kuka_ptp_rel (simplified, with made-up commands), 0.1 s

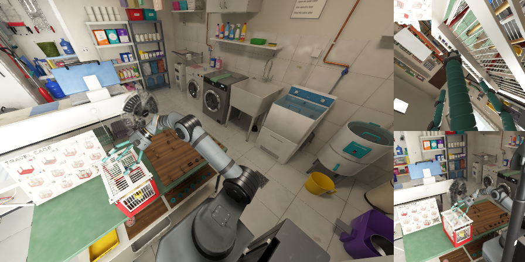R joints 80 -90 58 60 45 86 -48, 548 197 292, -5 90 -44, 2 -44 -90, 114. Torso joints 843. Base. Camera 6 117 845, 59 -47 -66, -62 -78 0

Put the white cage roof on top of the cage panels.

PTP_REL {A1 -0.18, A2 0.27, A3 0.55, A4 -0.15, A5 0.11, A6 -0.08, A7 -0.38}
GRIP(108.1)
